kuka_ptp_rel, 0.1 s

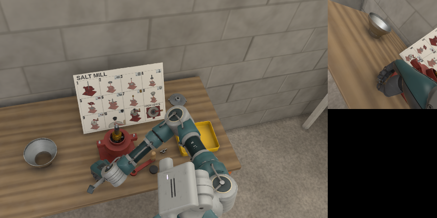R joints 80 21 -114 108 32 -72 103, 488 40 787, 0 -1 -100, 100 6 0, 8, tips 15 34 124, 24 56 126, 6 58 125, -10 43 56, -22 42 51. Torso joints 677. Base. Camera -87 302 2153, 42 -43 -80, -61 -78 10

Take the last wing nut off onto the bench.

PTP_REL {A1 -0.31, A2 0.02, A3 -0.15, A4 -0.33, A5 -0.35, A6 0.28, A7 0.03}
GRIP(0.0)
